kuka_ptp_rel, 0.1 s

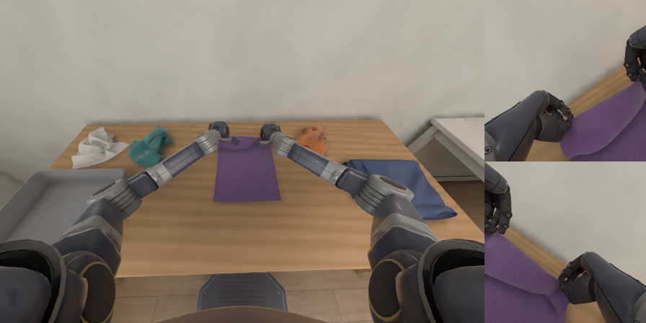R joints 31 60 -89 68 7 -32 70, 702 -107 863, 42 14 -90, 90 8 43, 0, tips 16 47 121, 22 58 126, 4 56 125, -13 50 122, -28 52 109. L joints 26 56 -79 69 6 -39 63, 700 82 879, 42 -12 -90, -90 6 -43, 0, tips 18 -47 122, 26 -57 126, 3 -53 125, -13 -49 122, -27 -50 109. Torso joints 572. Base. Head 0 52. Camera 111 0 1426, 62 0 -79, 0 -100 0

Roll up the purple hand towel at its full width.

R: PTP_REL {A1 0.92, A2 -1.56, A3 0.44, A4 1.25, A5 -3.10, A6 -0.06, A7 0.78}
L: PTP_REL {A1 0.92, A2 -1.29, A3 -0.38, A4 1.53, A5 -2.93, A6 -0.16, A7 1.67}
